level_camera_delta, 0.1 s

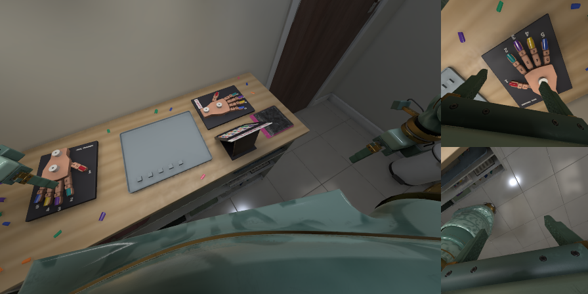R 476 416 206, 0 100 0, 98 0 21, 110. L -534 418 135, -1 100 1, -93 -1 38, 100. Base. Camera 549, 0 87 49, 100 0 0

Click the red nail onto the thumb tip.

R500500501 L500500497499500500500 B500500500
